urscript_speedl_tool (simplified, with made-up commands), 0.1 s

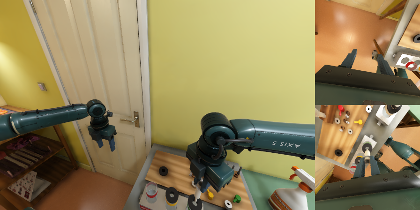R 134 358 194, 0 100 0, 45 0 -89, 16. L -247 397 379, 0 100 1, 95 0 -31, 61. Base. Camera 588, 0 42 91, 100 0 0

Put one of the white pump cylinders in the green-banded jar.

right: speedl(in_tool([-0.004, -0.013, 0.070, 0.00, 0.00, 0.00]), a=5)
right: rq_move(231)
left: speedl(in_tool([0.000, 0.000, 0.000, 0.00, 0.00, 0.00]), a=5)
left: rq_move(113)
set_base([0.000, 0.000, 0.00])
